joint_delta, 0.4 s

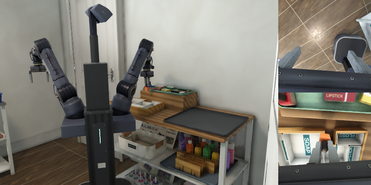R joints 39 14 20 92 -25 69 31, 413 -430 192, 1 -1 -100, -70 -72 0, 14. L joints 19 9 -3 83 -18 82 -20, 399 436 275, 0 0 -100, 0 -100 0, 110. Torso joints 484. Base. Camera -1533 2 552, 96 -18 -21, -19 -98 -2

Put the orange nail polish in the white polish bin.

R543331473751554395405493 L500501500499500500500500 B500500500
